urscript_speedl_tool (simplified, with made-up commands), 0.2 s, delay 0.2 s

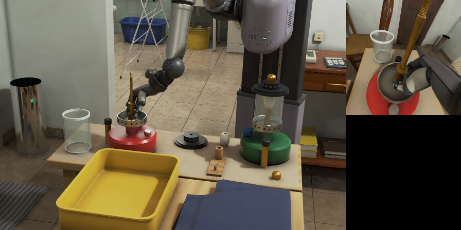R -122 597 1497, -32 84 -44, -69 12 71, 12, tips 13 20 104, 13 53 105, 5 36 62, -9 34 55. Base. Camera 720, 1 37 93, 100 -2 0

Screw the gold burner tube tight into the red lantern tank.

speedl(in_tool([-0.004, 0.000, 0.000, -0.02, 0.00, 0.04]), a=5)
rq_move(255)
set_thumb([-0.002, 0.010, -0.001])
set_index([0.002, -0.009, 0.000])
set_middle([0.000, 0.001, -0.008])
set_ring([0.000, 0.000, -0.008])
set_base([0.000, 0.000, 0.00])
